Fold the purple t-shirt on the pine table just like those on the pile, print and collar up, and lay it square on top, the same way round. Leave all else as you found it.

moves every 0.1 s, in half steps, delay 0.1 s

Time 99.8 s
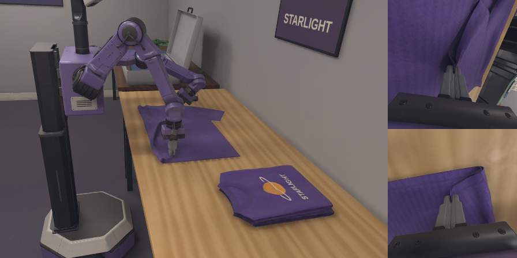C525 R486671548499600499404498472004e445542547 L480668670438576482427435479003e435599687

R497480490497500510500
R497486490497500512500
R497488488497500512500
R496490486495500513500
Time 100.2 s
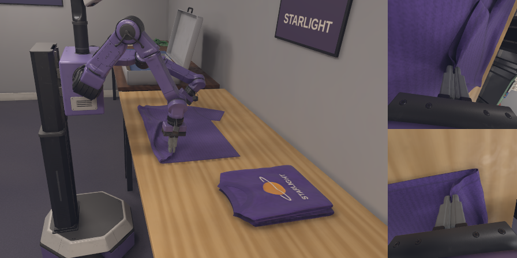C525 R485666546492600498404491472004e444541547 L480668670438576482427436479003e435599687

R496490484496500515500
R496492484494500515500
R496492482496500517500
R498494480494500517500
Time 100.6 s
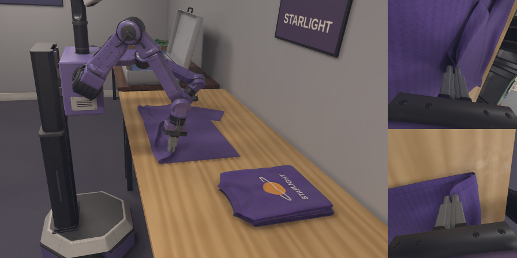C525 R484665544483598496405483473004e445542547 L480668670438576482427436479003e435599687

R499494478494500519500e519514508
R497496478494500519500e521518510
R499496478494500519500
L500500500
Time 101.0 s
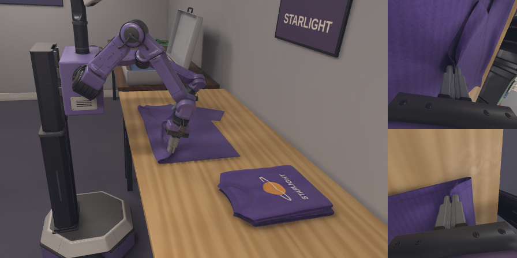C525 R484664540474596493407473473004e448545548 L480668670438576482427436479003e435599687

R499500492
R498500498498500502500
hold
hold
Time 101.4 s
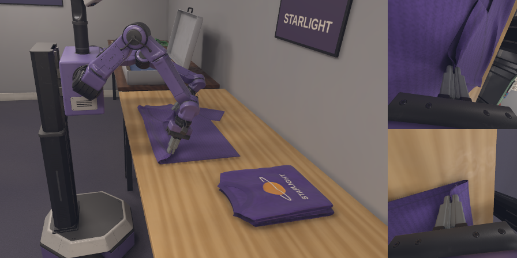C525 R484664538467594491410466474004e449546548 L480668670438576482427436479003e435599687

hold
hold
hold
R502506500497500512500
R504512500495500523500
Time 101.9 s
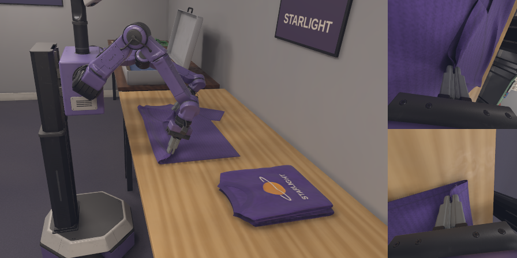C525 R484664538467594490410466474004e450546548 L480668670438576482427436479003e435599687

R504516502492500533500
R504518502490500533500
R504516502490500533500
R502516500490500533500
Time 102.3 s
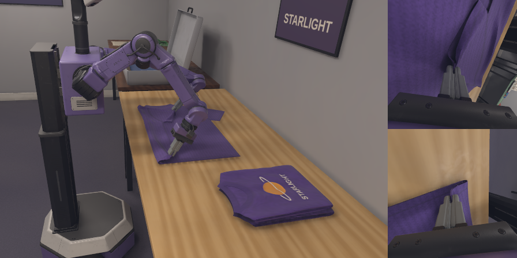C525 R485666538450586486418448476004e456554550 L480668670438576482427436479003e435599687

R502514500490500533500
R504516500490500533500
R504510500493500523500
R502506500
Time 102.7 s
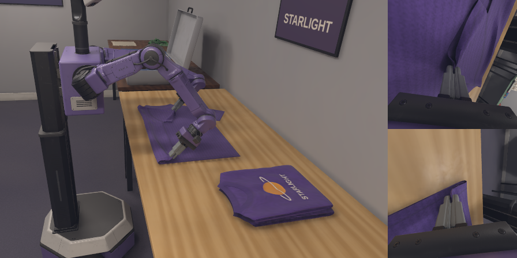C525 R485669538434573481430431480004e464566553 L480668670438577482426436479003e435599687

hold
hold
hold
hold
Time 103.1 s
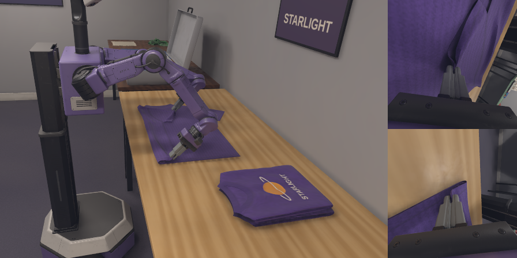C525 R485669538432571481432429480004e465569554 L480668670438576482427436479003e435599687

R500498500500500500518 L500500500500500500519
R500496500
R500494500 L500498500502500500500
R500494502
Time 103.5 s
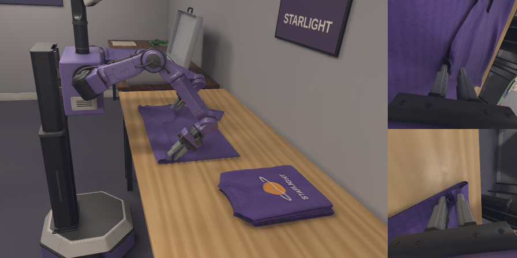C525 R486669538432571481432429480022e465569554 L480668670438576482427436479022e435599687

R502494502 L502496502
R504494502 L504496502
R508494503502500496500 L510496503500500498500
R517492504503500492500 L517496504501502494500
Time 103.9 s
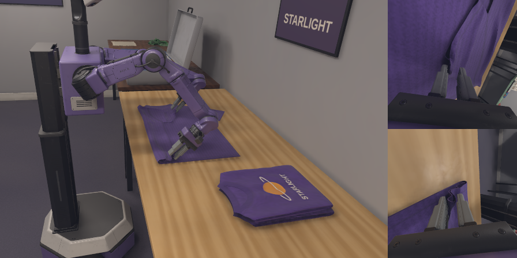C525 R486668538432571481432429480022e465569554 L481667670438577482426436478022e435599687

R527492507506500483500 L527494509503500488500
R538490512507500477500 L535492510506500481500
R544488513507500473500 L540490511505500477500
R548486515509500471500 L540488511507500477500
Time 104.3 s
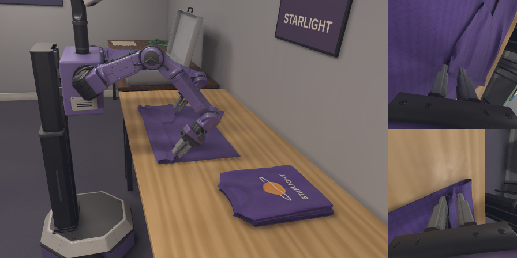C525 R490667540438577483426436478022e464566553 L485667671443580484423441477022e435599685

R548484515508500469500 L533486510507500475500
R548484515508500469500 L529486509507500475500
R548480513508500469500 L525480507507500473500
R548476513508500469500e479468496 L525478507509500473500
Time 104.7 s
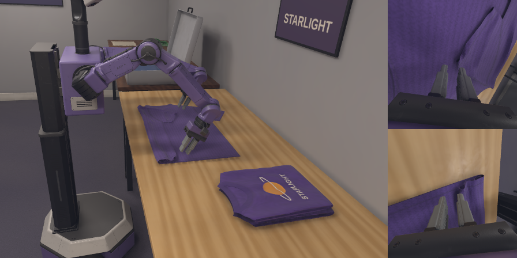C525 R500664542455589487415454475022e461561551 L491664673457589488414455475022e434595688

R550472512510500467500e475466497 L523472505508500469500
R550470514510500465500e475464495 L523470503510500467500
R552466514510500465500 L521464504510500465500
R554462516510500463500 L518462502510500465500
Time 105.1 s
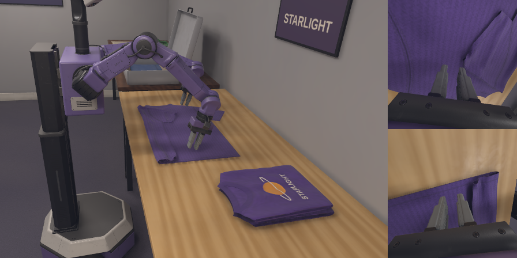C525 R509659545474596493407473473022e457555551 L496659674475597493407474473022e431586696

R558460515512500462500 L516460500510500463500e466446540
R556460516512500462500 L516460498510500465500
R539472510509500473500 L510470499507500475500
R519486504
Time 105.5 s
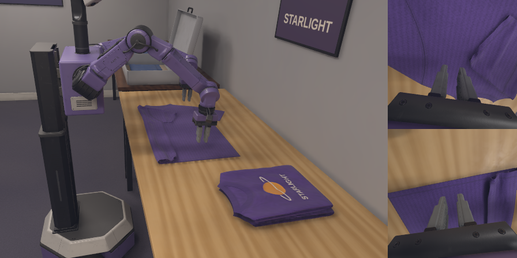C525 R517653547494600498404494472022e452549548 L498653674494600499404494472022e425577703

L500498502502500496500
hold
hold
hold
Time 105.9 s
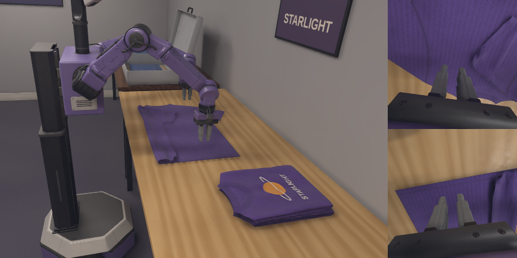C525 R520651548500600500404500472022e451548547 L499652674500600501404500472022e424575705

hold
hold
B504500500
B515500500
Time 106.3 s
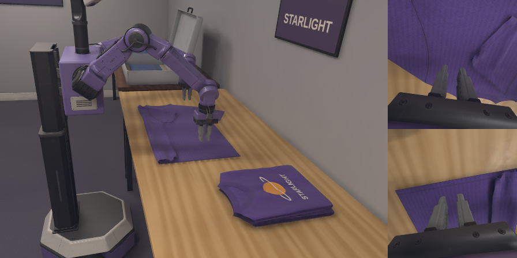C525 R520651548500600500404500472022e451548547 L499652674500600501404500472022e424575705

L502500500 B530500502
B545501507
B556501510
B561501509
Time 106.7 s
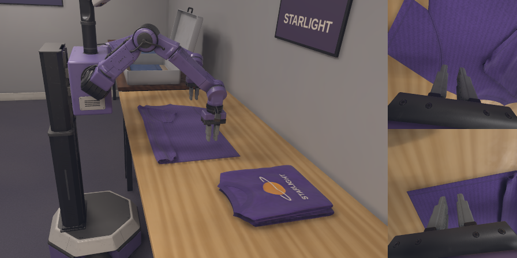C525 R528651547500600501404501474022e460548548 L509651675500600501404501474022e435575706

B560502507
B554502507
L496496496 B543502505
B528502502
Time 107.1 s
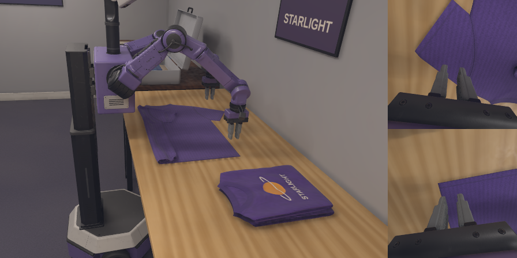C525 R555652557500600500404500472022e484548556 L534652684500600500404500472022e456575714

B512502502
R492494499
hold
hold
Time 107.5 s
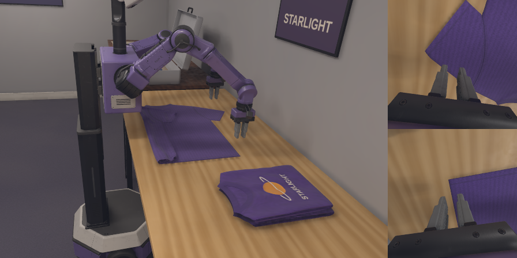C525 R560652560499600500404500472022e491548559 L539652687500600500404500471022e463575716

hold
hold
hold
hold
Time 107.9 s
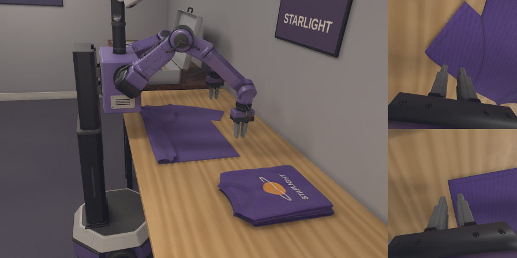C525 R560651559500600500404500472022e491548558 L538652686500600501404500472022e463575716

hold
hold
hold
R500516498498500500515 L523516503498500502517 B500500500
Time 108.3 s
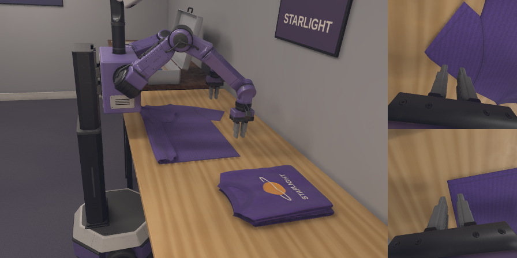C525 R559651559500600500404500472022e491548558 L538651686500600501404500472022e463575716

R498530496498502502500 L543530507
R497542494 L559542509498502502500
R499544494498500504500 L561542509498502502500
R499542494 L553540508
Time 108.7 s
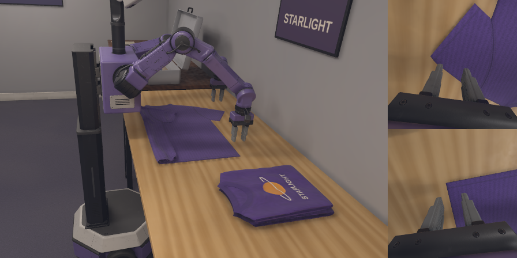C525 R559656558499600500404499473037e492550559 L545656687498600500404498472039e467580711

R498538496498500502500 L545538507500500502500
R498536498500500502500 L533536506
R498534498 L527534505500500502500
R500534498500500502500 L519532504
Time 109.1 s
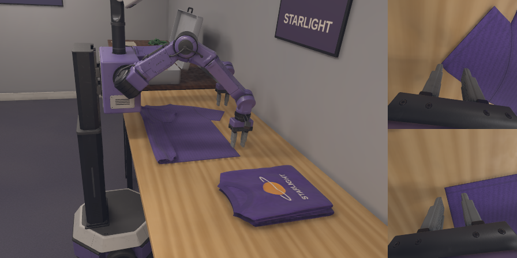C525 R559663558497600499404497472037e496554559 L553663688497600499404496473039e473591701

R500530498 L512532503
R500528500 L506530501
R498526500 L504528502500500500500
R498526500 L504526502
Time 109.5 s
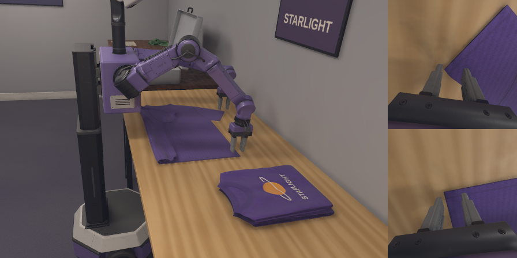C525 R559669558496600499404496472037e498557559 L555669688496600499404496473039e475598695

R500524500 L504524502
R500516500500500502500 L502516500
hold
hold
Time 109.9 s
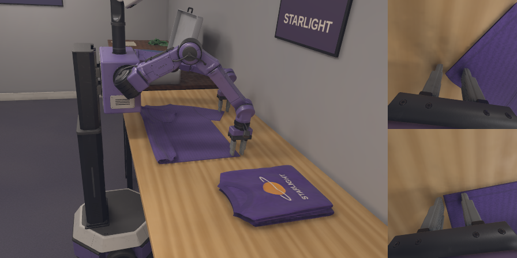C525 R559672558496600499404496472037e500560559 L556672689496600499404495472039e475602691

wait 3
R500500500 L500502500
R500502500 L500504500
R500504500 L500506500
R500506500 L500506500
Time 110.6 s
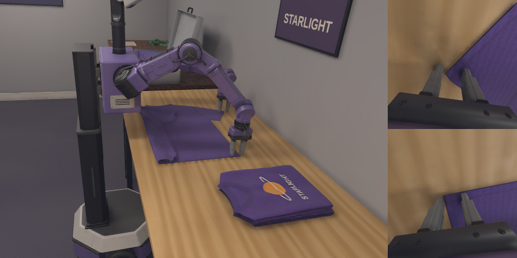C525 R559673558495600499404495473037e500560558 L556673689496600499404496472039e475602691

R500508500 L500506500
hold
R500506500
R500508500
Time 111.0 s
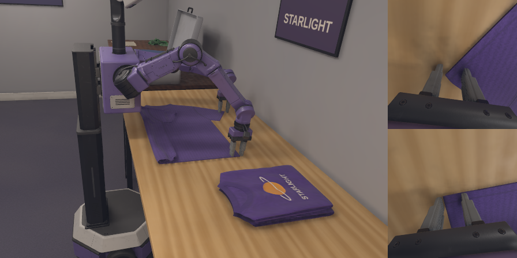C525 R559674558496600499404495472037e500561559 L555674689496600499404496473039e475603691

L500504500
hold
hold
hold
R498506500500500500497 L500504500500500500497
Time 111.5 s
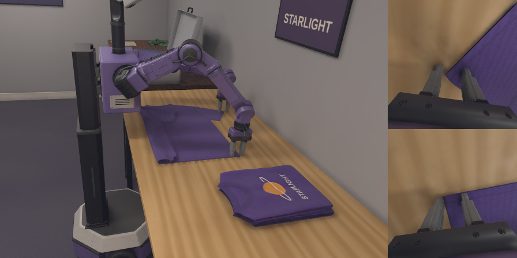C525 R559674558495600499404495472037e501561559 L555674689496600499404496472039e475603691

R498506500500500500496
R496506500 L498504500500500500497
R498506498500500500497 L498504498
R496506498 L498504498500500500497
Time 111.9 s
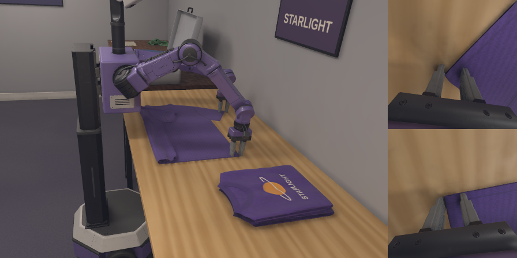C525 R558674558495600498404495472030e500561559 L555674688496600499404496472033e475603692

R496506498500500500497 L498504498
L496504498500500500497
R496506498502500500497 L496506498
L496506498500500500497
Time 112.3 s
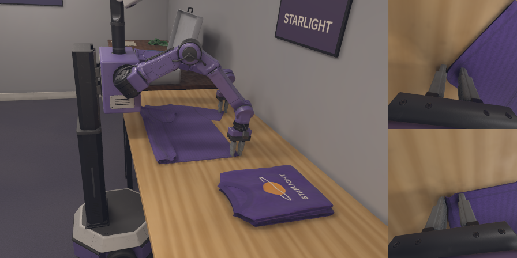C525 R558674557495600498404495472023e500560559 L554674688496600499404496472027e475601694

R496506498500500500497
R496506498 L498504498500500500497
R496506498500500500497 L498504498
R494506499 L496506498500500500497
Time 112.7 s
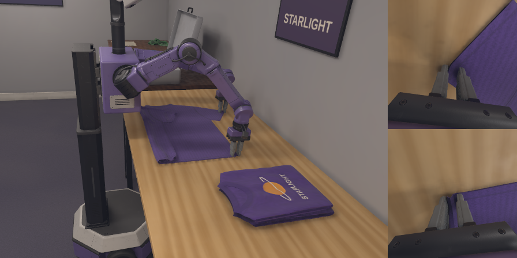C525 R557674557496600498404496472020e500560559 L554673688496600499404496472021e475600696

R496506498500500500497 L496506498
R494506499 L496506498500500500497
R496506498500500500497 L496504498
R494506499 L496504498500500500497
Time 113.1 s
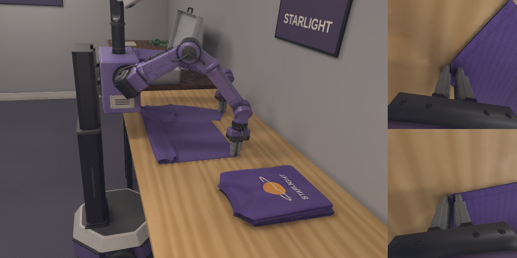C525 R557674557496600498404496472014e500559559 L553673688496600499404496472014e474599698

R496506498500502500497 L496506498
R496506498 L498506498500500500497
R496506498500500502497 L496506498
R496506498 L498506498500500502497
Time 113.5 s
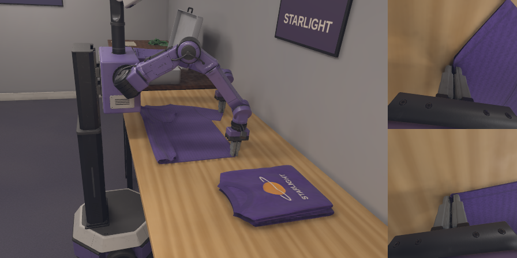C525 R556673557496600498404496473004e499559558 L552673688496600499404496472007e474598699

R496506498 L496506498
R496506498
hold
R498506498500500500508
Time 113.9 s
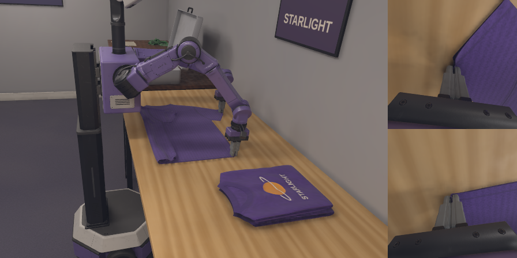C525 R555673557496600499404496472004e499559558 L552673688496600499404496472003e474597699

L498506500500500500508
hold
hold
hold
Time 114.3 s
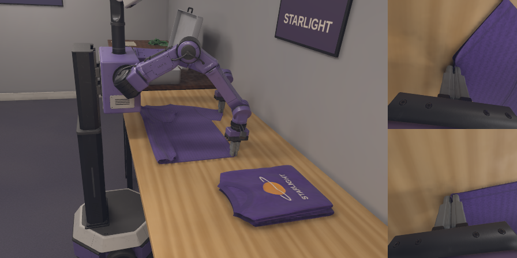C525 R555673557496600499404496472005e499558558 L551673688496600499404496472003e474597700

hold
R498506498500500500504 L500506498500500500504
hold
hold
hold
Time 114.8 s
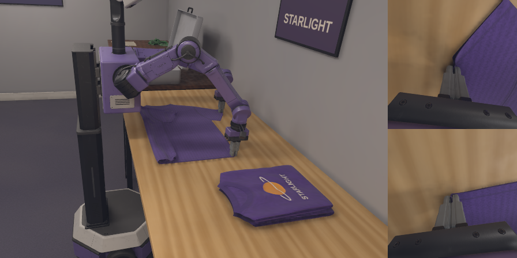C525 R555673557496600499404496472004e499558558 L551673688496600499404496472003e474597700

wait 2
R498500498 L496492498
R498496498502502500500 L494480497
R496490496 L488466497
R494486497502502498500 L483460496500500498500
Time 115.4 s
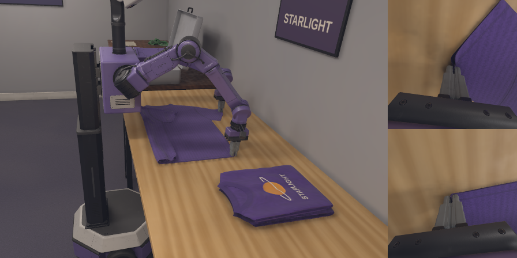C525 R555673557496600499404496473004e499558558 L551672687496600499404496473003e473595701

R492482497 L479456494
R490482497500500496500 L477456495500500496500
R490482497 L477454495
R492482497502500496500 L475452493502500496500
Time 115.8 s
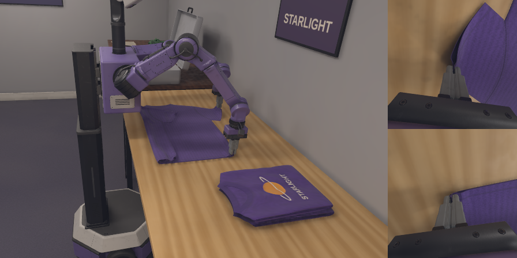C525 R553670556498600499404498473004e497555557 L547664686498600499404498473003e471588707

R490482497502500496500 L471448493502500496500
R487482495503500494500 L467446492501500494500
R483480496503500492500 L463442490501500494500
R483478496503500490500 L458438489503500492500
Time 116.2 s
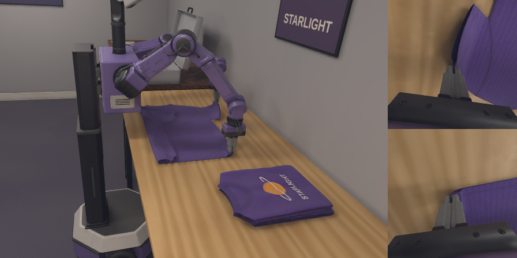C525 R552667555501600501404501473004e494552556 L542655685501600500404501473003e466580713

R483478494503500490500 L454436487503500492500
R481480494503500490500 L450436486503500490500
R481480494503500490500 L446440486503500492500
R479482494503500490500 L446446486503500490500
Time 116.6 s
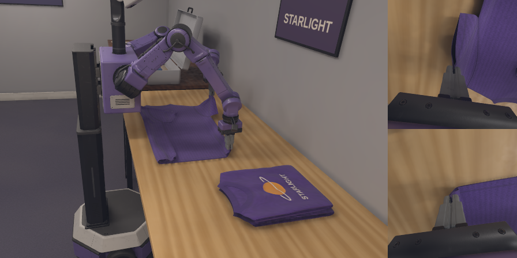C525 R549663555507600502404508473004e489547554 L534644683508600502404508473003e459571719

R479482494503500490500 L444452486503500492500
R477486495503500490500 L444456484503500490500
R479486492503500490500 L442460485503500490500
R477486493503500490500 L440462483503500490500
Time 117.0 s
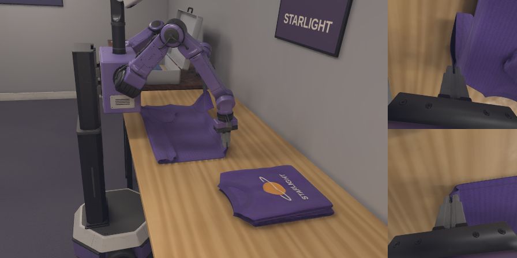C525 R545661554513599504405514473004e483542551 L526636681513599503405513473003e450564724

R477486493503500490500 L435464481503500492500
R475488493503500490500 L433466482503500492500
R475490491503500490500 L431470482503500490500
R477492493503500490500 L435474481503498490500
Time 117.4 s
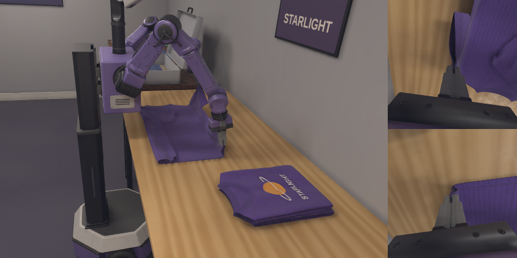C525 R541658552520598506406521474004e478539548 L513629677520598505406521473003e442559729

R483494494 L454484487
R492496499502500496500 L477492493502500498500
hold
R502502500500500500504
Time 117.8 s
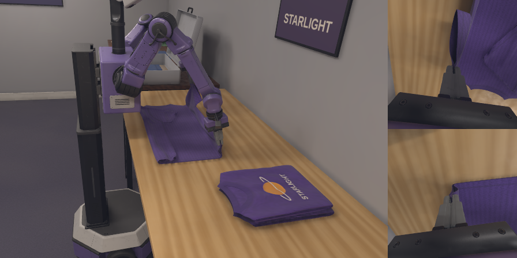C525 R538657551524597507407525474004e474537546 L505626675524597507407525473003e436556731

R500502500
hold
L498500500
hold
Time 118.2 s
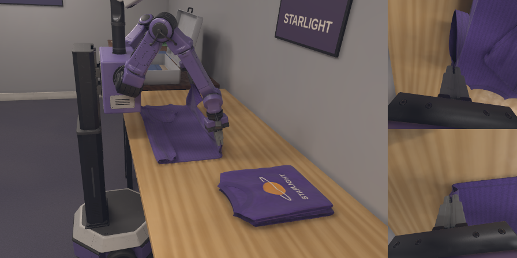C525 R538657551524597507407525474004e474537546 L506626675524597507407525474003e436556731

hold
hold
hold
hold
hold
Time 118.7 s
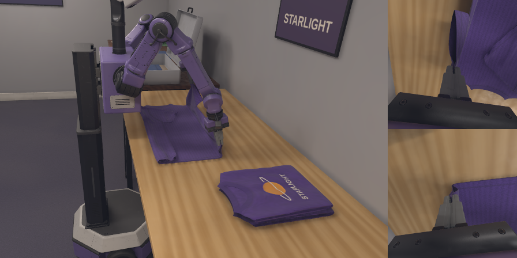C525 R538657551524597507407525474004e474537546 L506626675524597507407525474003e436556731

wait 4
R502500500 L502500500
R504500502 L504500502 B498500500
R506500501 L506500503 B497500500
R508498503 L508498503 B495500500
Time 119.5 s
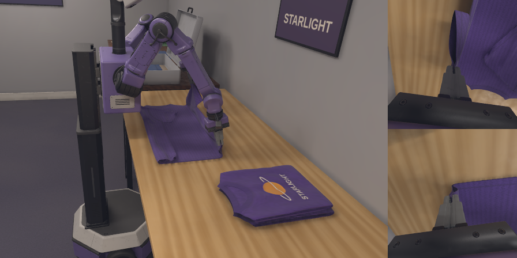C525 R538657551524597507407525474004e474537546 L506626675524597507407525474003e436556731

R512498503 L510498503 B494500500
R517498504 L517500504 B492500500
R519500506 L519500506 B491500500
R521500508 L523500507 B490500500
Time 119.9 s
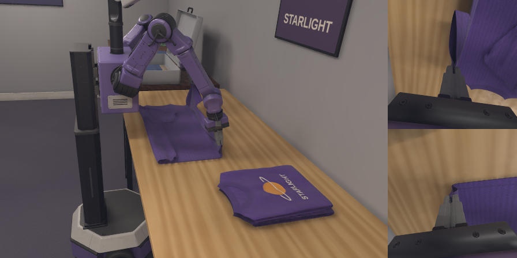C525 R538657551524597507407525474004e473538546 L506626675524597507407525474003e434557730

R523500507 L523500507 B489500500
R527498507 L527500507 B487500500
R529500509 L529500509 B486500500
R531500508 L531498508 B485500500
